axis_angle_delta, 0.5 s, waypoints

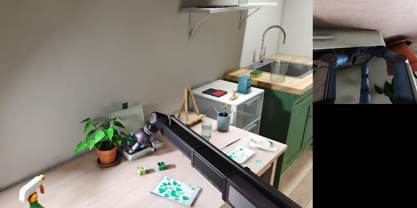R 985 -192 51, 59 24 -77, 29 83 48, 42, tips 0 -30 147, 26 17 146, -22 12 145. Camera -3 564 803, 67 -64 -38, -70 -72 -2

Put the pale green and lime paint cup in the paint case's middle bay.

position: 0.0 0.0 2.8; gripper: 4.4; thumb: 0.0 0.0 0.0; index: 0.0 -0.1 0.0; middle: -0.4 0.2 0.1
